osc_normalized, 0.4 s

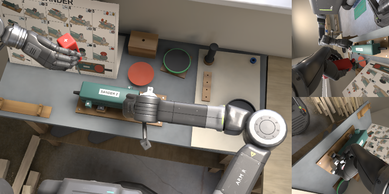R 424 -37 98, 40 -39 -83, 1 91 -42, 8, tips 18 30 107, 18 64 108, 6 43 74, -10 40 66, -21 39 60. L 496 208 283, 53 -49 -69, 69 72 2, 36, tips 16 -22 124, 22 -73 126, 4 -72 125, -12 -72 121, -27 -88 110. Base. Camera 72 -94 1143, 36 5 -93, 16 -99 0

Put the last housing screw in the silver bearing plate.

[0.001, -0.002, -0.006, 0.000, 0.000, 0.000, 0.97, 0.000, 0.031, 0.000, 0.009, -0.029, 0.007, 0.000, 0.000, 0.000, 0.000, 0.000, 0.000, 0.000, 0.000, 0.000, 0.000, 0.000, 0.000, 0.000, 0.000, 0.000, 0.57, 0.000, 0.000, 0.000, 0.000, 0.000, 0.000, 0.000, 0.000, 0.000, 0.000, 0.000, 0.000, 0.000, 0.000, 0.000, 0.000, 0.000, 0.000]
